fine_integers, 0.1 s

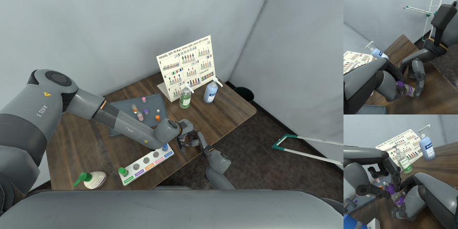R 419 -70 40, 24 88 -40, 97 -26 1, 50, tips 17 14 123, 27 81 125, 6 80 124, -13 40 67. L 413 -68 84, 8 3 -100, -64 77 -3, 12, tips 16 -31 123, 24 -56 124, 6 -64 124, -14 -43 56. Base. Head 0 57. Camera 120 0 727, 55 0 -84, 0 -100 0
41864,-6963,3979,-17312,-13366,-11400,4972,1718,1411,12325,2662,8064,12479,560,8002,12443,-1312,4033,6650,41279,-6794,8404,-10481,28746,20,1239,1650,-3146,12269,2437,-5649,12381,560,-6420,12419,-1358,-4299,5593,0,0,0,-16,9941

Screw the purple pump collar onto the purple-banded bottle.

41911,-6910,3926,-17291,-13384,-11392,4154,1714,1712,12325,2661,7551,12479,560,7486,12442,-1317,4033,6635,41282,-6728,8002,-10486,28746,27,27,2019,-6323,10872,2336,-4640,11978,560,-4330,11352,-1342,-4256,5630,-7,1,-1,-23,9934
